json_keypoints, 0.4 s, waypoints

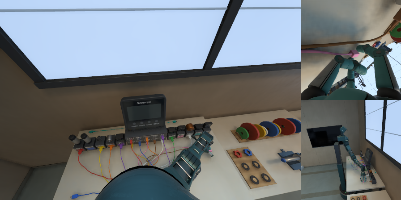R 314 -495 10, -14 -64 -76, -17 -74 65, 37, tips 0 30 106, 22 13 152, -22 13 152. Base. Head -8 45. Camera 110 -12 848, 70 -10 -71, -14 -99 0
{"arm": {"points": [330.4, -418.6, 100.8, 318.7, -474.0, -8.9, 309.1, -516.3, 28.4], "thumb": [0.0, 29.6, 106.5], "index": [22.4, 12.9, 152.3], "middle": [-21.9, 12.6, 152.5]}, "base": [0.0, 0.0, 0.000], "head": [-0.145, 0.790]}

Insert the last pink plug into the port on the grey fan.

{"arm": {"points": [330.4, -418.6, 100.6, 316.9, -481.3, -2.3, 310.9, -508.0, 21.0], "thumb": [0.0, 29.4, 106.0], "index": [5.9, 3.4, 146.3], "middle": [-4.4, 2.6, 145.5]}, "base": [0.1, 0.0, 0.000]}
